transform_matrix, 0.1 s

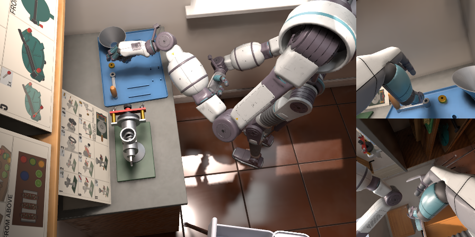R 286 129 762, -60 42 68, 13 89 -43, 20, tips 21 30 153, 22 87 155, 8 54 93. L 736 362 991, 53 26 -80, -52 -65 -55, 36, tips 21 -19 153, 22 -97 154, 8 -54 93. Base. Camera 56 1025 2225, 21 -39 -90, -87 -49 0
right matrix: 0.788 0.133 -0.600 0.286 0.169 0.892 0.420 0.129 0.591 -0.432 0.681 0.762; gripper: 0.020; thumb: 0.021 0.030 0.153; index: 0.022 0.087 0.155; middle: 0.008 0.054 0.093
left matrix: 0.666 -0.520 0.534 0.736 -0.715 -0.650 0.258 0.362 0.213 -0.554 -0.805 0.991; gripper: 0.036; thumb: 0.021 -0.019 0.153; index: 0.022 -0.097 0.154; middle: 0.008 -0.054 0.093
base: 0.000 0.000 0.000

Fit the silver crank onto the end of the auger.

right matrix: 0.788 0.133 -0.601 0.286 0.169 0.892 0.420 0.129 0.592 -0.432 0.680 0.762; index: 0.022 0.087 0.154
left matrix: 0.729 -0.539 0.422 0.739 -0.656 -0.726 0.207 0.366 0.194 -0.428 -0.883 0.980; thumb: 0.021 -0.018 0.153; index: 0.021 -0.097 0.154
